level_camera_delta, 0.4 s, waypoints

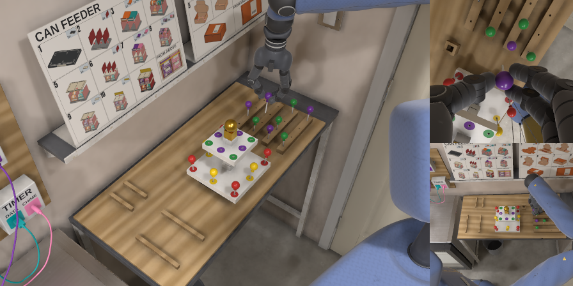R 170 843 1053, -2 100 3, 97 3 -24, 13, tips 0 -18 176, 15 19 178, -15 16 178. Base. Camera 1091, 1 71 70, 100 -1 0

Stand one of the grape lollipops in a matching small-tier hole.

R441480428495500502487t500512495i500490497m500491497 B500500500
